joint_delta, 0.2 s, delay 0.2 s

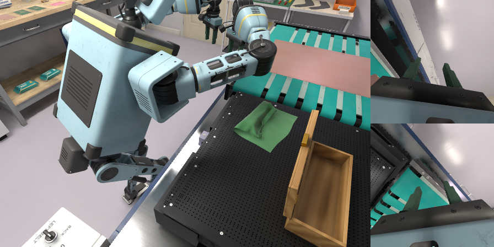R joints 130 32 -83 85 97 -103 69, 564 -177 112, 0 1 -100, 25 97 1, 56. L joints 131 1 -85 49 -86 101 -147, 622 26 110, 0 1 -100, 27 96 2, 56. Torso joints 363. Base. Camera -303 -719 594, 51 51 -69, 72 -70 1

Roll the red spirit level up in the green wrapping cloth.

R513614514627531481461532 L500501500501500500500500 B500500500
